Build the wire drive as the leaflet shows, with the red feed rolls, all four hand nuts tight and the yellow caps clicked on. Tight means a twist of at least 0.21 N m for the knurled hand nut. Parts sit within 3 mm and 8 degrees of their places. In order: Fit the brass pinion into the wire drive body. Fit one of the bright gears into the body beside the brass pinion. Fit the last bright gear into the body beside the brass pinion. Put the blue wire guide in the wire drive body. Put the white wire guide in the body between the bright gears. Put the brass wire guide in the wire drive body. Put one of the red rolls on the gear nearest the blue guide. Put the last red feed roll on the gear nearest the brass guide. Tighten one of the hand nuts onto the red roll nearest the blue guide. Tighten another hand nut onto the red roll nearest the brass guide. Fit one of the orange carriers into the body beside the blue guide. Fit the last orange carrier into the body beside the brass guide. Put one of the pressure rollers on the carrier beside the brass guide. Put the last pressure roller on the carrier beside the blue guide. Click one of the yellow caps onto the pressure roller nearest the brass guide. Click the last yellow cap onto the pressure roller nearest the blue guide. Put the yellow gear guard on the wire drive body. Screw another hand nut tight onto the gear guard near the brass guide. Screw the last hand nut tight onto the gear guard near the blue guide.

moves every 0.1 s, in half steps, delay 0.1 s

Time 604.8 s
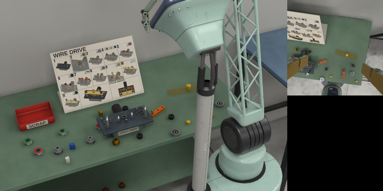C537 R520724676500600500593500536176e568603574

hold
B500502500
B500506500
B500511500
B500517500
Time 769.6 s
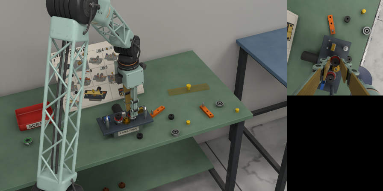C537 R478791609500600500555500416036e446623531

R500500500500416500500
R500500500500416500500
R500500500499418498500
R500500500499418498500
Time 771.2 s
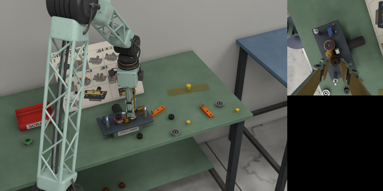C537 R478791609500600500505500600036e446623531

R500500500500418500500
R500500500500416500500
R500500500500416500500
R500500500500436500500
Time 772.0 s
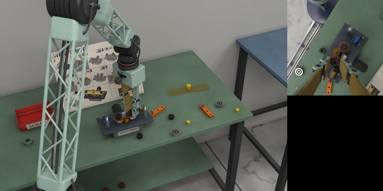C537 R478790609500600500428500570036e445623532

hold
hold
hold
hold
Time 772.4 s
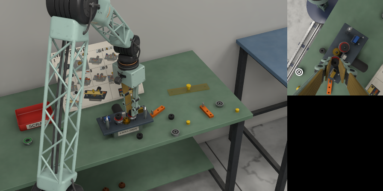C537 R478790609500600500429500570027e445623532

hold
R500500500500518500500
R500502500500552500500
R500502500500576500500
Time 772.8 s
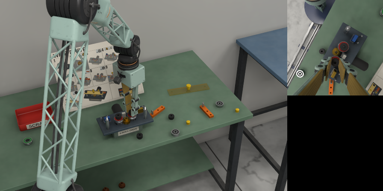C537 R478790609500600500436500577027e445623532

R500502500500584500500
R500502500500584500500
R500502500500582500500
R500502500500582500500
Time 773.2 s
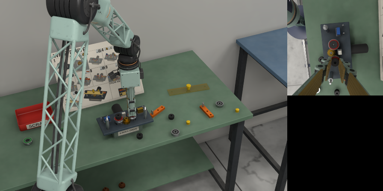C537 R478791609500600500494500600027e446623532

R500500500500582500500
R500500500500584500500
R500502500500584500500
R500502500500582500500
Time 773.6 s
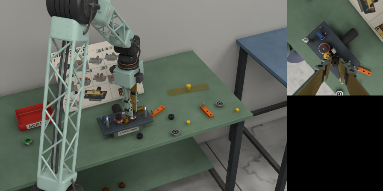C537 R478791609500600500554500584027e446623532

R500502500500582500500
R500502500500582500500
R500502500500582500500
R500502500500584500500
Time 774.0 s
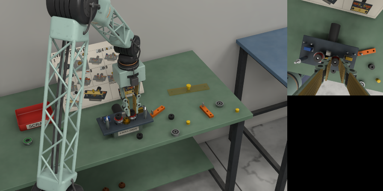C537 R478791609500600500593500537027e446623532

R500502500500584500500
R500502500500582500500
R500502500500582500500
R500502500500582500500
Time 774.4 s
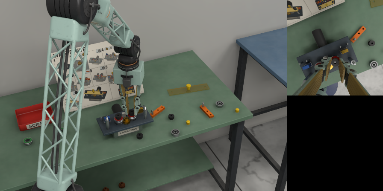C537 R478791609500600500597500476027e446623531

R500502500500584500500
R500502500500584500500
R500502500500582500500
R500502500500582500500
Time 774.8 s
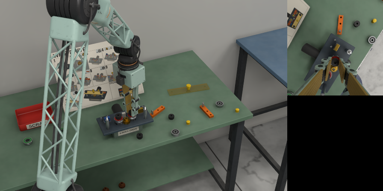C537 R478791609500600500564500423027e446623531

R500500500500582500500
R500500500500584500500
R500502500500582500500
R500502500500582500500
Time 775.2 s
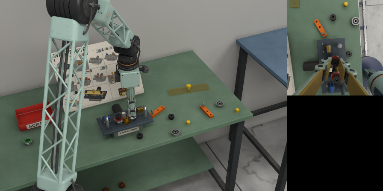C537 R478791609500600500506500400027e445623531

R500502500500584500500
R500502500500582500500
R500502500500582500500
R500502500500584500500
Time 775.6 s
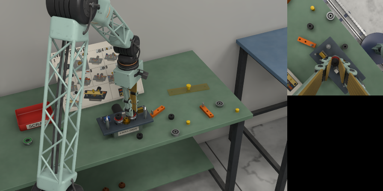C537 R478791609500600500447500415027e445623532

R500502500500584500500
R500502500500582500500
R500502500500582500500
R500502500500582500500
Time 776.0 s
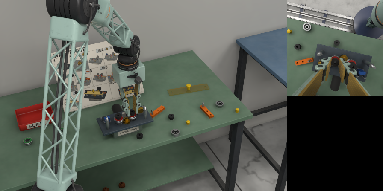C537 R478791609500600500407500463027e445623532

R500502500500582500500
R500500500500564500500
R500500500500532500500
hold
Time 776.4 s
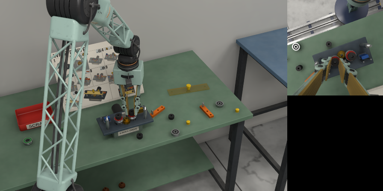C537 R478791609500600500401500514027e445623532

hold
R500500500500500500515
R500500500500500500509
hold
hold
